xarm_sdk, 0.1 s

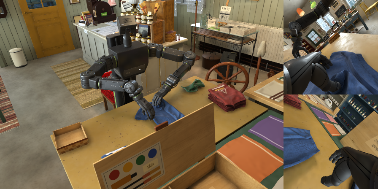R 618 -190 123, 0 0 -100, 93 38 0, 49, tips 13 8 104, 18 70 106, 3 70 105, -10 71 102, -23 72 92. L 439 -9 38, 6 -33 -94, -16 93 -34, 49, tips 13 -8 105, 18 -70 105, 3 -71 106, -10 -71 102, -23 -72 92. Base. Camera 1507 -702 888, -75 41 -52, 51 85 -8
right.set_servo_cartesian([618.5, -190.4, 122.9, -179.9, 0.1, 112.1])
right.set_gripper_position(518)
right.move_thumb(12.6, 8.5, 104.4)
right.move_index(17.7, 70.0, 105.5)
right.move_middle(3.3, 70.4, 105.3)
right.move_ring(-10.4, 70.7, 102.2)
right.move_little(-23.2, 72.0, 91.5)
left.set_servo_cartesian([439.4, -9.5, 38.0, -160.2, 0.0, -170.5])
left.set_gripper_position(519)
left.move_thumb(12.5, -8.4, 104.6)
left.move_index(17.6, -69.9, 105.4)
left.move_middle(3.0, -70.6, 105.7)
left.move_ring(-10.3, -70.6, 102.3)
left.move_little(-22.6, -72.2, 92.2)
base.move(0.0, 0.0, 0.0)

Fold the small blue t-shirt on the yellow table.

right.set_servo_cartesian([630.3, -179.1, 117.5, -179.9, -0.1, 109.0])
right.set_gripper_position(521)
right.move_thumb(12.7, 8.3, 104.4)
right.move_index(17.7, 70.2, 105.5)
right.move_middle(3.3, 70.6, 105.3)
right.move_ring(-10.4, 70.4, 102.2)
right.move_little(-23.2, 72.2, 91.5)
left.set_servo_cartesian([441.4, -36.1, 38.3, -160.2, 0.0, -170.4])
left.set_gripper_position(522)
left.move_thumb(12.7, -8.2, 104.6)
left.move_index(17.5, -70.1, 105.4)
left.move_middle(3.0, -70.7, 105.7)
left.move_ring(-10.3, -70.7, 102.4)
base.move(-0.2, 0.1, 0.0)
